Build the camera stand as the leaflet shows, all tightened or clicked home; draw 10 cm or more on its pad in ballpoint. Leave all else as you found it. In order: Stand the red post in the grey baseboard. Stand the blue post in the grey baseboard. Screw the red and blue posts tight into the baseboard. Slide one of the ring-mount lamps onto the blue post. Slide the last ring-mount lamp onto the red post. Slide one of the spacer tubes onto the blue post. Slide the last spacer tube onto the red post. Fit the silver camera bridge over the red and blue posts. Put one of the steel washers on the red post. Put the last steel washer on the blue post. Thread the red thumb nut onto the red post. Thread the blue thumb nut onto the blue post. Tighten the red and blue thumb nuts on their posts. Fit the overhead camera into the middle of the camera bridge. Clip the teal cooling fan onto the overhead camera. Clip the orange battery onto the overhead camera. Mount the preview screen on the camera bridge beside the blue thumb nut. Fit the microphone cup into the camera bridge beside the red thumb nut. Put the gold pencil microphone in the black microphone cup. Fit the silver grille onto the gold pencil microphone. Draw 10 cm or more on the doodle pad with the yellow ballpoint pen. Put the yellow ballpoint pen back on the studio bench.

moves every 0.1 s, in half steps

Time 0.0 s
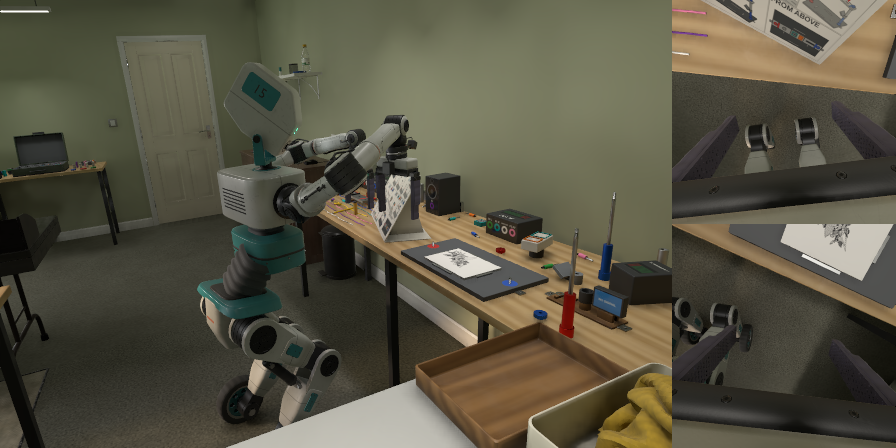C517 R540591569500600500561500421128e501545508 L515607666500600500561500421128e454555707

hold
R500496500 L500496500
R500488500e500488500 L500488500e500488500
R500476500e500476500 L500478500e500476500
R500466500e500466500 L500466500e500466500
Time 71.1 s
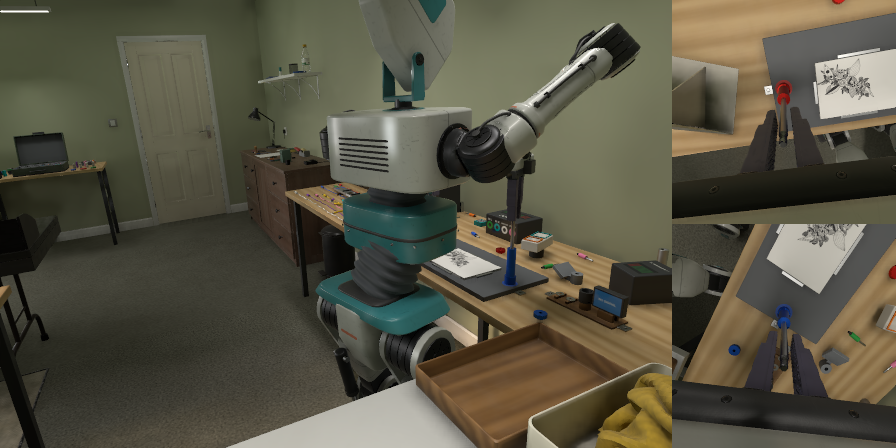C517 R618592541500600500561500579019e634488476 L580592628500600500546500411019e506527636

R497502500500396500500 L500500500500398500500
R500500500500396500500 L500500500500396500500
R500500500500396500500 L500500500500396500500e500494500
R500500500500396500500 L500500500500396500500
R500500500500396500500 L500500500500396500500
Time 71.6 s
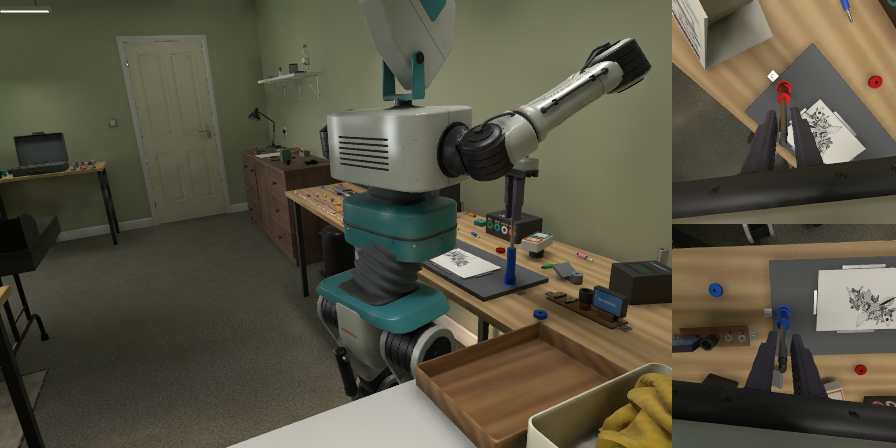C517 R617592541500600500478500597019e639495475 L580591628500600500598500479019e506526636

R500502500500396500500 L500502500500396500500
R500500500500396500500e506518495 L500500500501396498500e498494499
R500500500500396500500 L500500500501398498500
R500500500500396500500 L500498500500398500500
R500500500500398500500 L500498500498396499500
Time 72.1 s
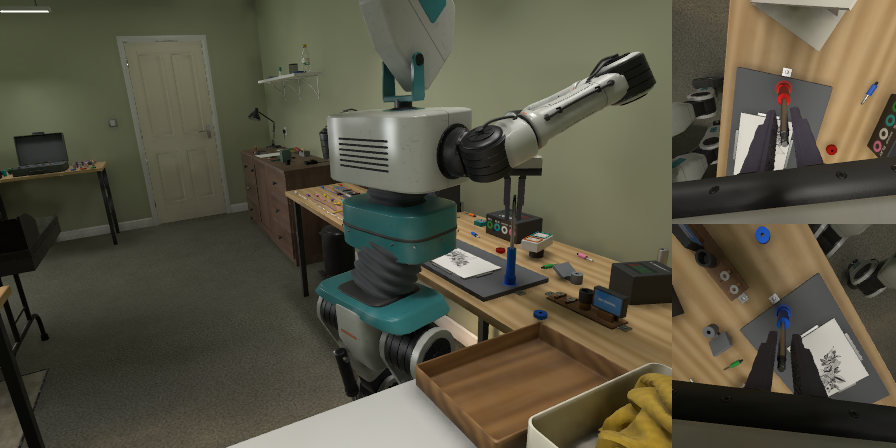C517 R618592541500600500403500526019e641502474 L580592628500600500565500576019e506525636

R500500500500396500500e507516498 L500500500500396500500
R500500500500396500500 L500500500500396500500
R500500500500396500500 L500500500500396500500e498490499
R500502500500396500500e504512498 L500500500500396500500
R500500500500396500500 L500500500501396498500
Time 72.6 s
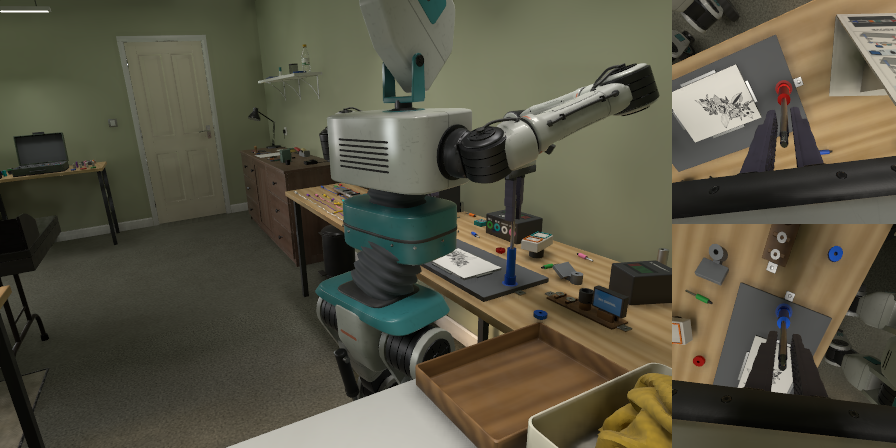C517 R618592541501600500425500434019e643506473 L580592628499600500473500596019e506524635

R500500500500396500500 L500500500501396498500
R500502500499396502500 L500502500500398500500
R500500500500396500500e503510500 L500500500500398500500
R500500500500396500500 L500500500500396500500
R500500500500396500500 L500498500500396500500
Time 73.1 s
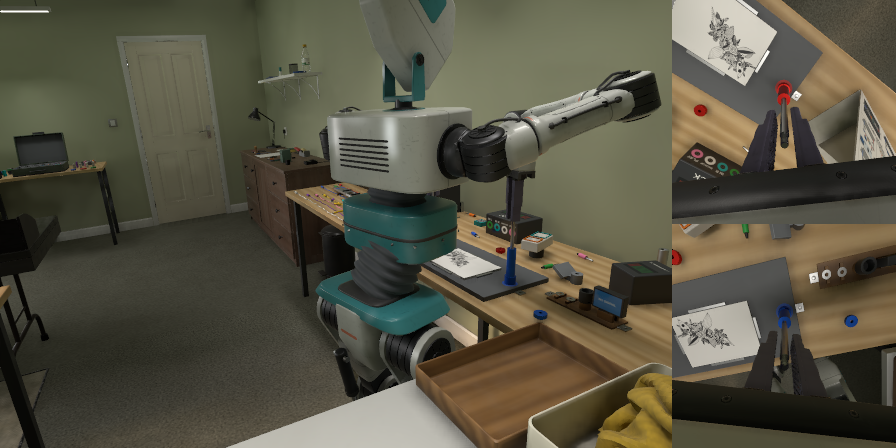C517 R617592541500600500514500401019e645510472 L580592628500600500405500531019e506524635

R500500500500396500500 L500500500500396500500
R500500500500396500500e502508501 L500500500500396500500
R500500500500396500500 L500500500500396500500
R500500500500396500500 L500500500500396500500e498490499
R500502500500396500500 L500500500500398500500
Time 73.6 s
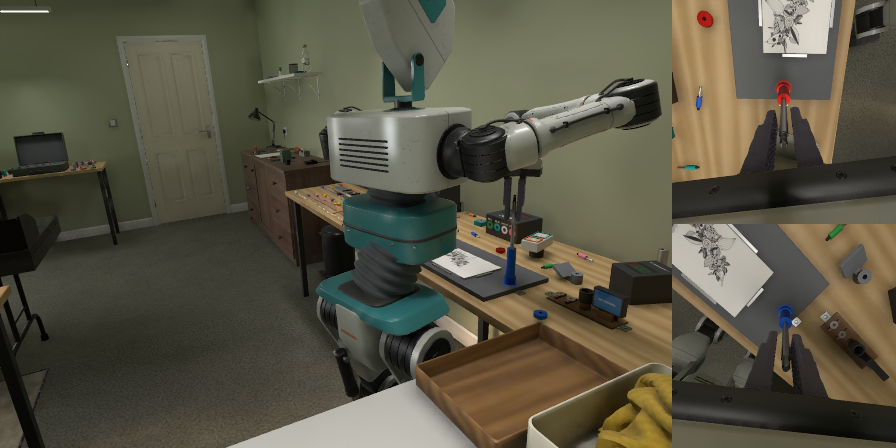C517 R617592541499600500586501448019e646514472 L580592628500600500416500446019e506523635

R500500500501424498500 L500500500500424500500
R500500500501466498500 L500500500500466500500
hold
L500500500500500500500
hold
R500500500500500500481 L500500500500500500481
hold
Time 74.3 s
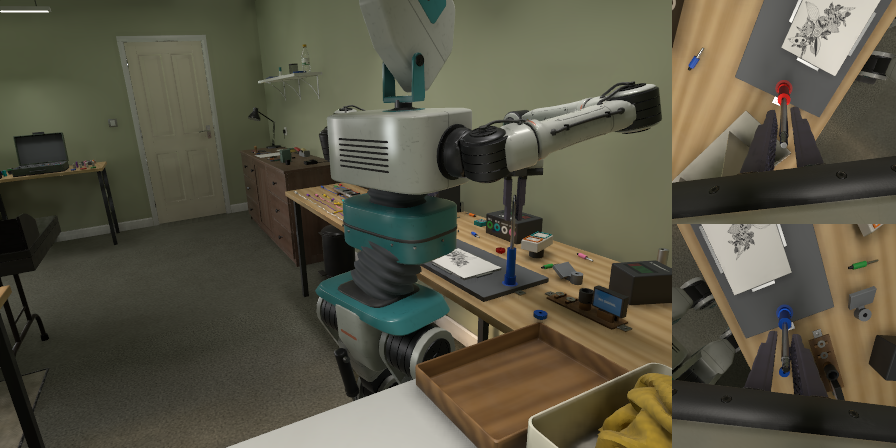C517 R618592541500600501600500490019e646515471 L580592628500600500447500415019e506522635

hold
hold
hold
hold
hold
R497500500499528502500e498490503 L500500500500528500500
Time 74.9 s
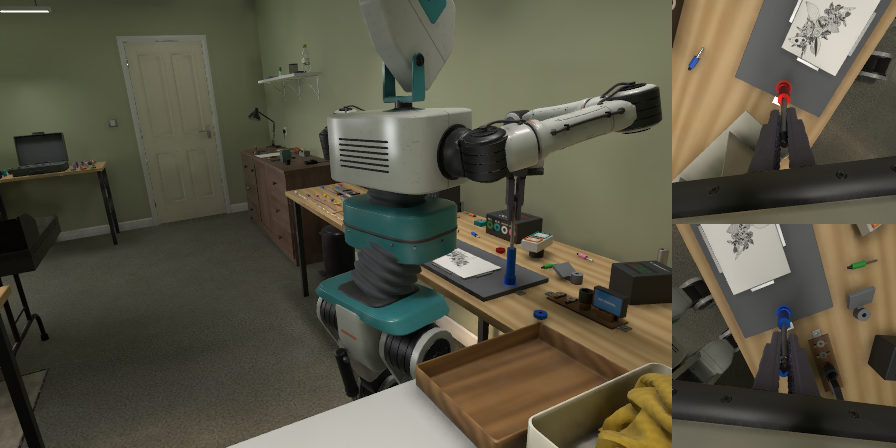C517 R618592541500600501600500490009e646515471 L580592628500600500447500415009e506522635

R497500500499572502500 L500500500500572500500
R497500500500600500500 L500500500500600500500
R498500499500606500500 L500500500500606500500
R500500500499608502500e496484502 L500500500500606500500
R500500500499608502500 L500500500500606500500
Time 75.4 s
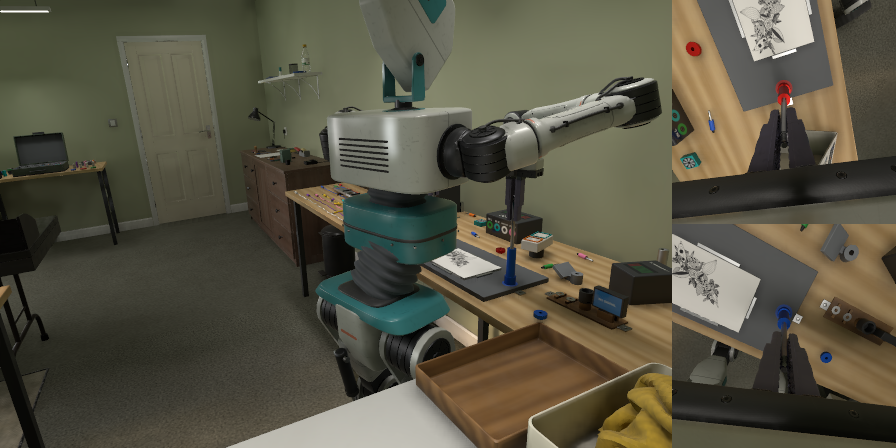C517 R618592541500600500558500418009e645512472 L580592628500600500401500484009e506524635

R498500499500606500500 L500500500500608500500
R498500499500608500500 L500500500500608500500e500498500
R500500500500608500500 L500500500500608500500
R500500500500608500500e494482501 L500500500500606500500
R498500499500608500500 L500500500500606500500
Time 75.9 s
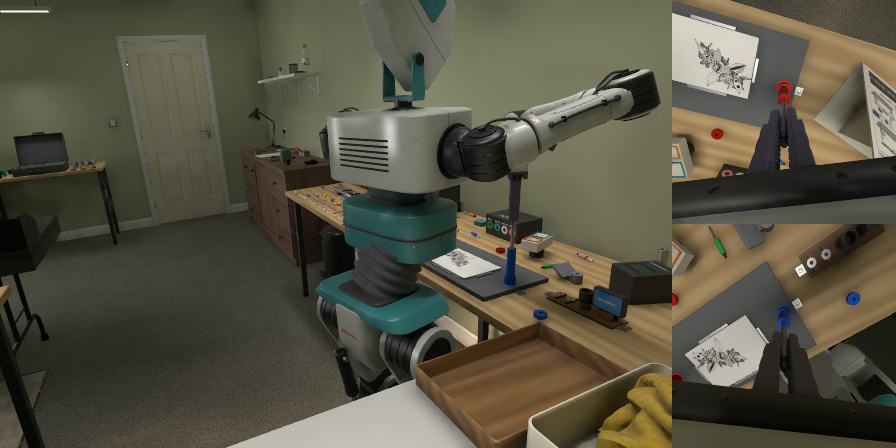C517 R618592541501600500461500408009e644508472 L580592628500600500434500575009e506524636

R498500499500606500500 L500502500500608500500
R500500500500606500500e494482501 L500502500500608500500
R500498500500608500500 L500502500500606500500
R498498499500608500500 L500502500500606500500e503498500
R498498499500606500500 L501502498500608500500
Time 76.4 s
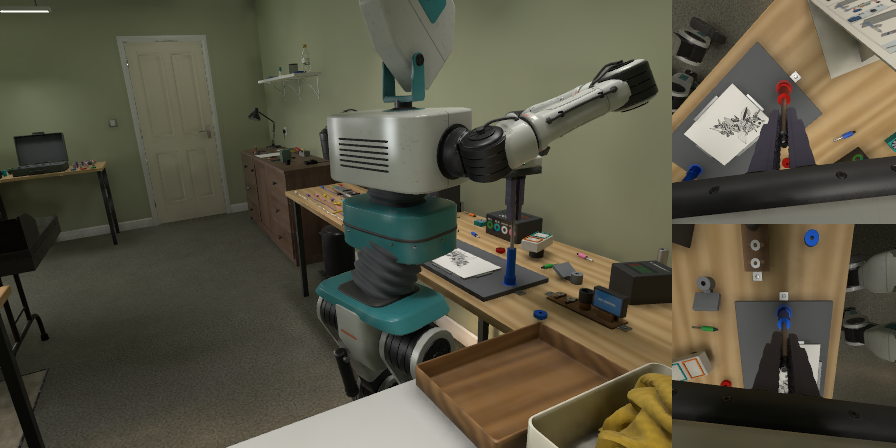C517 R618592541500600499401500485009e642504473 L580592628500600500529500596009e506525636

R498498499500606500500 L501502498500608500500
R498498499500608500500e490478503 L500502500500608500500
R498498499500608500500 L501502498500608500500
R497498500500608500500 L501502498500606500500
R500498500500608500500 L501502498500608500500e500500500
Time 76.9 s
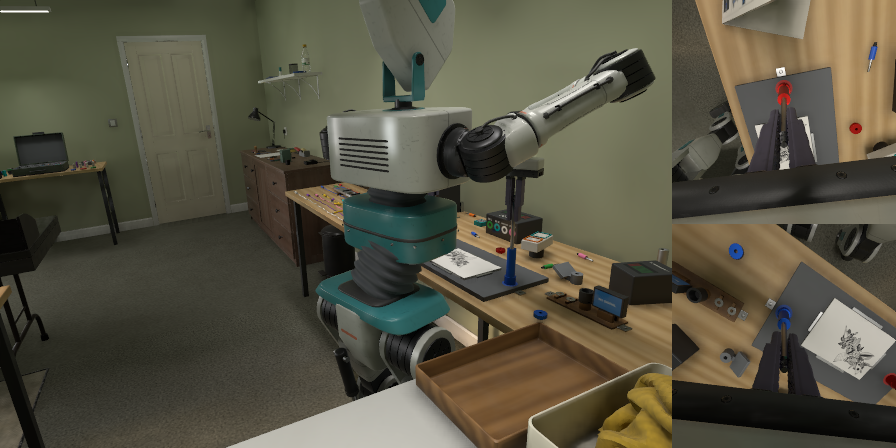C517 R618592541500600500434500576009e640499474 L580592628500600500596500526010e506526636

R500498500500608500500 L500502500500608500500
R500498500500608500500e484472508 L500502500500608500500
R502498501500608500500 L500502500500608500500
R502498501498608499500 L500502500500608500500
R500498500498608499500 L500502500500608500500
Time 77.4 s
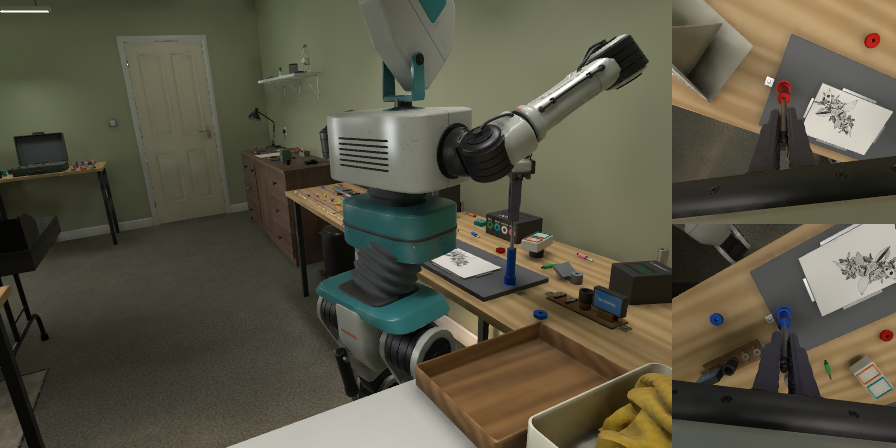C517 R618592541499600500519500598009e637492475 L580592628500600500580500440010e506527636

R501498498500588500500 L500502500500590500500
R501498498500558500500 L502502501500558500500e500498500
R500498500500538500500 L501502498500538500500
R498498499500532500500 L500502500500530500500
R500498500500524500500 L500502500500522500500
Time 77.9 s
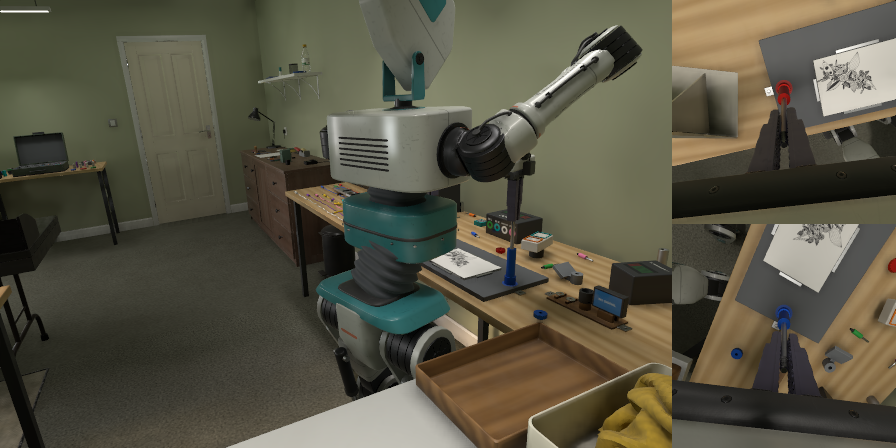C517 R618592541500600501575500566009e634488477 L580592628500600500527500404010e506527636

hold
hold
R500498497500500500536 L498502499500502500536
hold
hold
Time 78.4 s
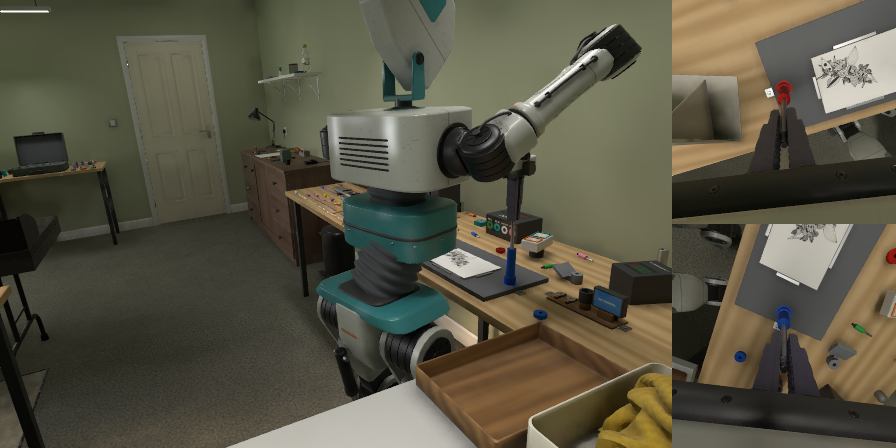C517 R618592541500600501578500563009e634488477 L580592628500600500522500402011e506527636

hold
R500498500
hold
L502500501500498500500
R500502500500474500500 L500498500500472500500
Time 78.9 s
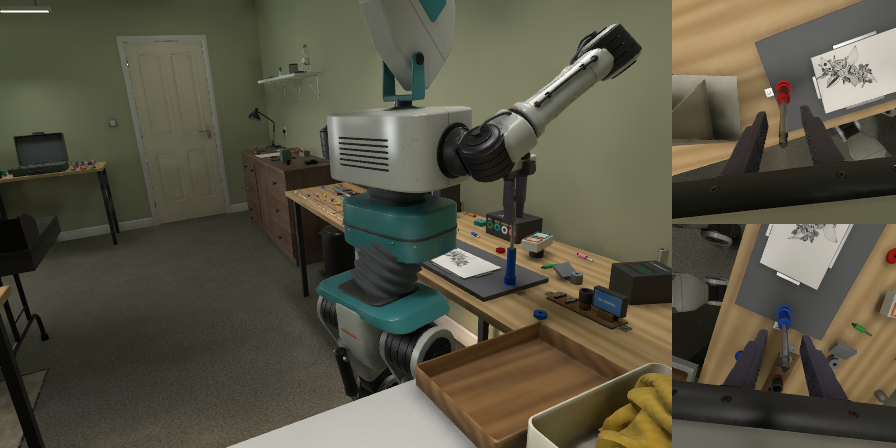C517 R618592541500600501578500563045e634488476 L580592628500600500523500403046e506527636

R500502500500436500500 L500498500500430500500
R500500500500412500500 L500500500500404500500
R500500500500404500500e511520496 L500500500500398500500e498492499
R500500500500404500500 L500500500500396500500
R500500500500404500500 L500500500501396498500
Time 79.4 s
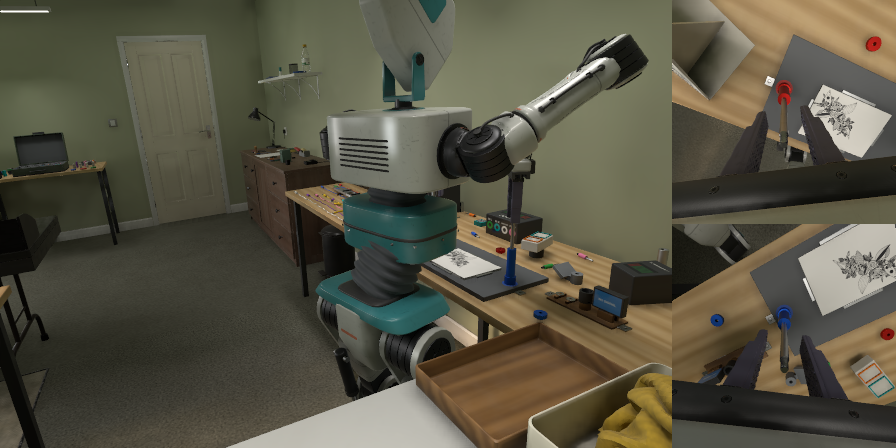C517 R618592541499600500521500598045e637493475 L580592628500600500582500443046e506526636

R500500500500404500500 L500500500500396500500
R500500500500404500500 L500500500500396500500
R500500500500404500500 L500500500500398500500e500496500
R500500500500406500500 L500500500500398500500
R500504500498430503500 L500500500500396500500
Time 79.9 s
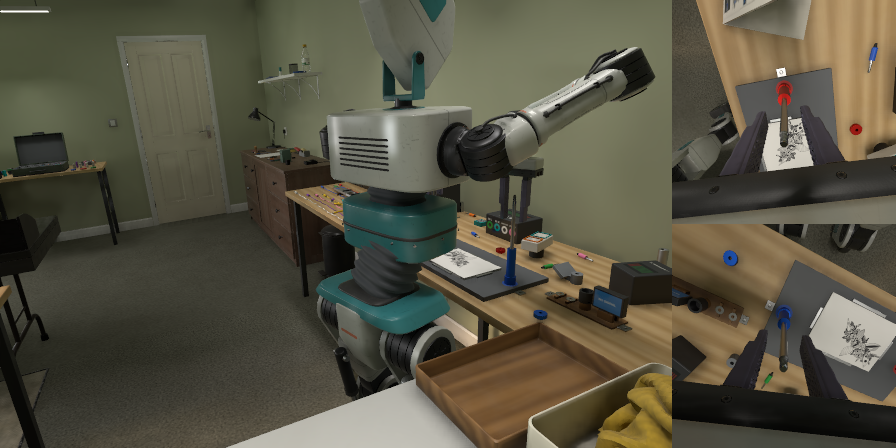C517 R618592541500600499436500576045e641499474 L580592628500600500593500536046e506526636

R498510499491468508500 L500502500501396498500
R496516495483494512500 L500500500501396498500e498490499
R493520492477500517500e498520539 L500500500498396499500
R492522491473500522500 L501498498498396499500
R495524491470500522500 L500500500500398500500
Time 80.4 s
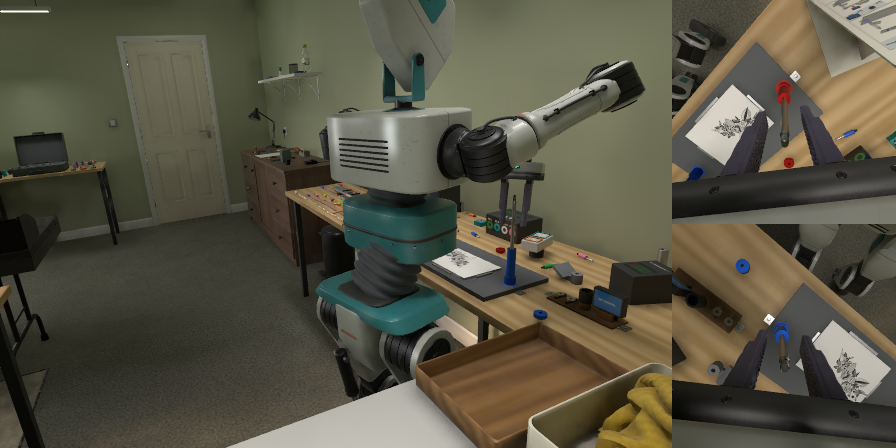C517 R617596539487597482420500560045e641505482 L580592628500600500512500599046e506525635

R495524491471500521500 L499504502501424506500
R493522492471500521500 L497510500499466512500
R493528492473500519500 L494516498494492521500
R495538494477500517500 L491522498492500530500
R498548493482500514500 L490524497492502534500
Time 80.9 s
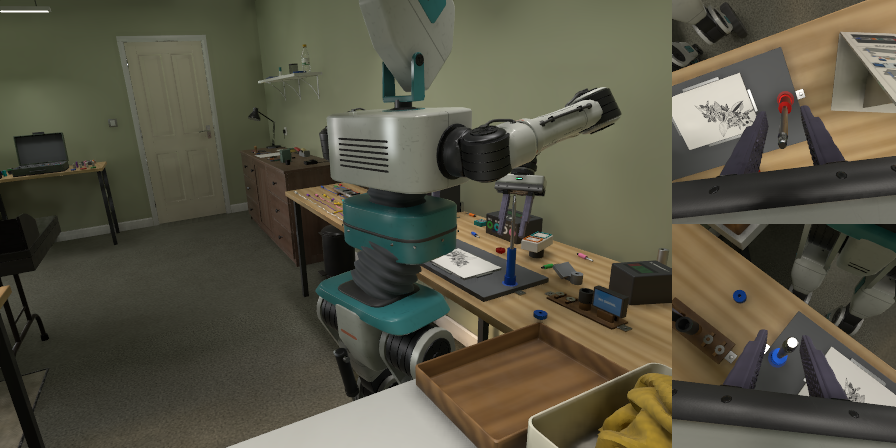C517 R615604537469585458420500560045e640519496 L579595628485599496477500597046e514525634

R499556494485500509500 L488524496493502535500
R498566499491500505500 L490522497493500535500
R500576500 L490522497492500537500e578506467
R500572500500500500500 L491528495492500534500e576504463
R500556500 L494536498495500529500e571514461
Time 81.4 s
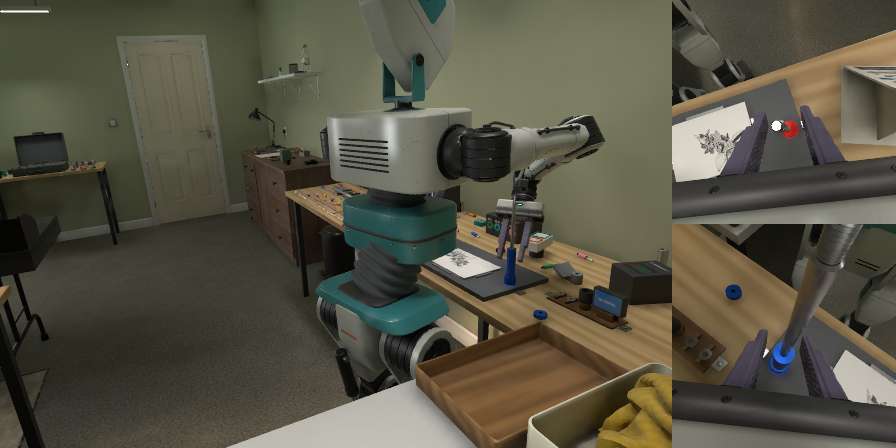C517 R615620536464579451420500560045e637533503 L576601627456589489477501597046e535528626

R500534500 L494546501497500523500e558528464
L496556502498500516500
L497566500497500510500
L498576499
L500572500
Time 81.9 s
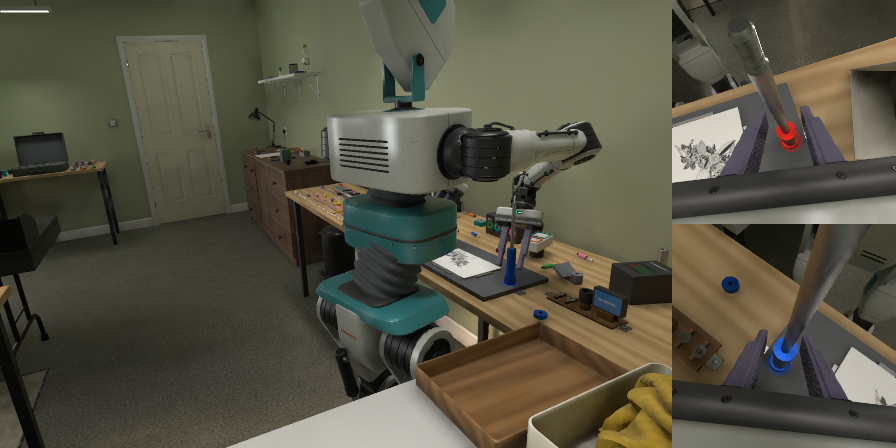C517 R615626536464580452420500560045e637536504 L575618626441579485477501597046e547540618

L499558502
L500536500
L502514501500502500500
hold
hold
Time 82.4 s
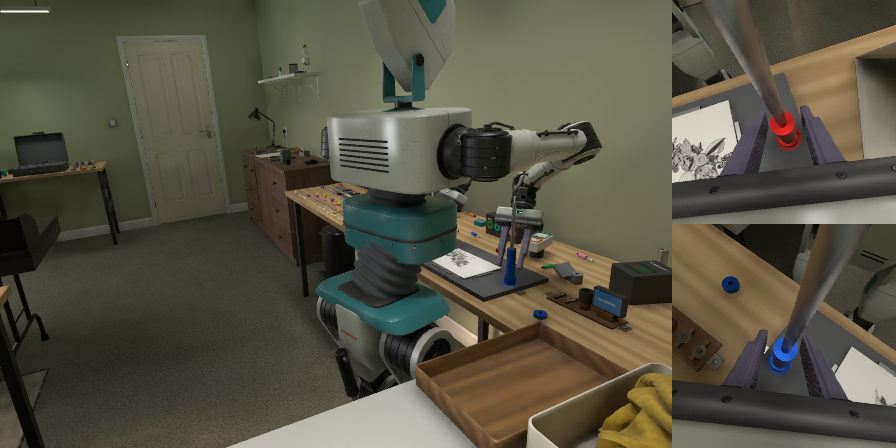C517 R615626536464580452420500560045e637535503 L575627626441579486478501597046e549545615

R500500500500500500460 L500500500500500500460
R500500500500500500460 L500500500500500500460
R500500500500500500460 L500500500500500500460
L500500500
R500500500500500500467
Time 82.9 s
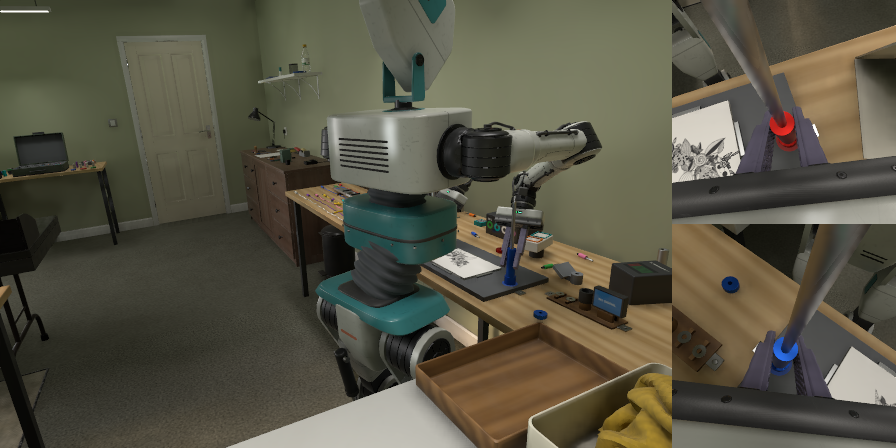C517 R615626536464580452420500560024e637535503 L575627627441579486478500597024e549545615

L500500500500500500475
hold
R499500502500508500500 L500500500500506500500
R498500503500520500500 L500500503500518500500
R498500503500530500500 L499500504500530500500
R496500505500532500500 L501500506500534500500
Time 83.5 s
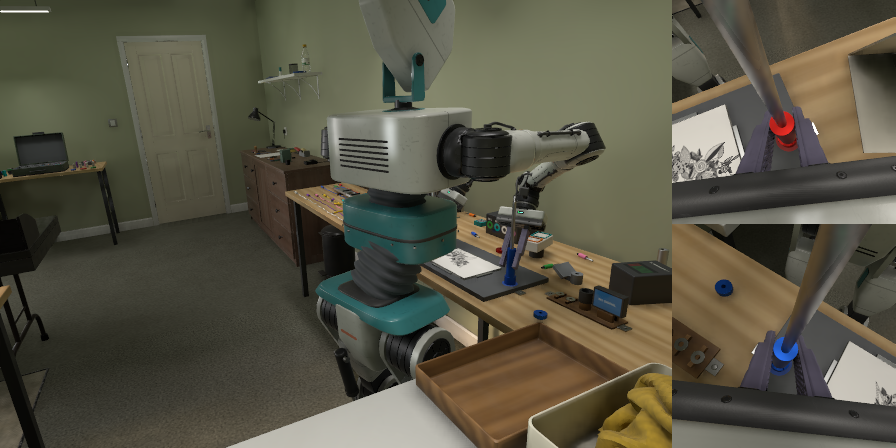C517 R614626537459580456427500568024e638536501 L575627627440579492487500599025e549544615

R496500505500532500500 L501500506500534500500
R496500505500534500500 L502500504500532500500
R499500504500526500500 L500500503500524500500
L500500500
hold
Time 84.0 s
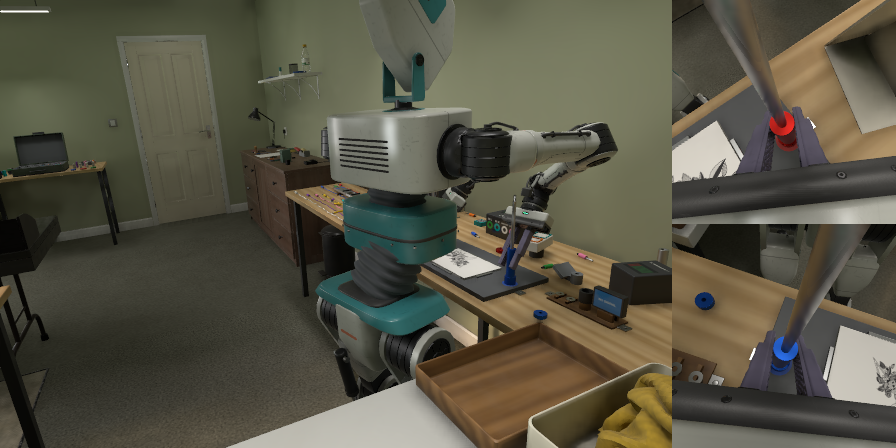C517 R614626538450580466443500582024e641536495 L575627628439579506510500600024e548542616

hold
R501500498500502500521 L501500498500502500521
hold
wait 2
R500500500
hold
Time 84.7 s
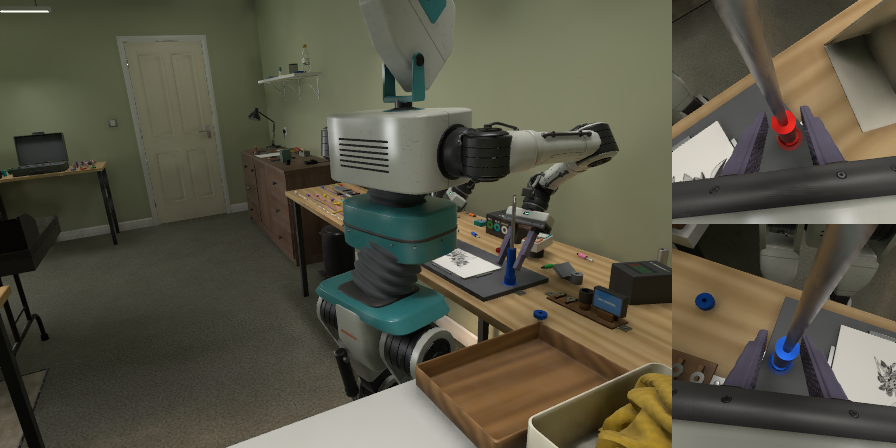C517 R614626537450580466444500583045e641536495 L575627628439579506510500599045e548542616

hold
hold
R502500501500500500513 L503498500
R514494511 L518492499
R530486520 L538484496
R542480527500498500500 L550474493
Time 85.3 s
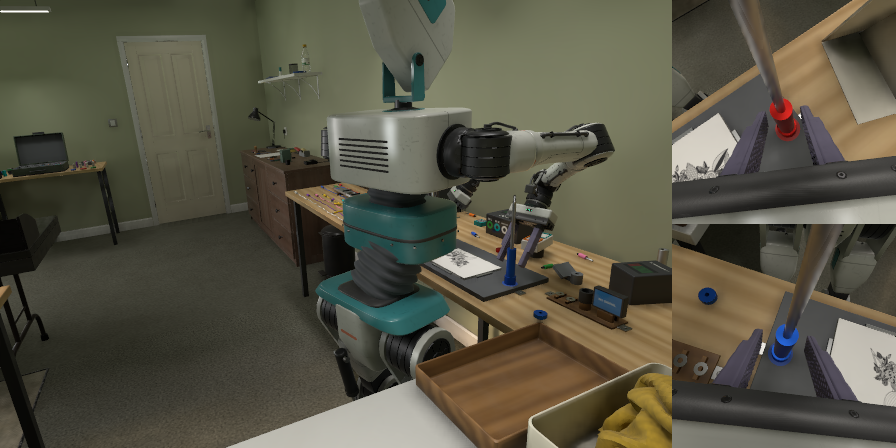C517 R618624541450580466444500583058e640536497 L581624628439579506510500599045e552542612

R548480527501496498500 L552464495500500497500
R545488520505488496500 L538442496499500492500
R543498510508478496500 L521420499500500487500
R539502502511472496500 L510404500499500484500
R538506499512468494500 L506398499498500483500
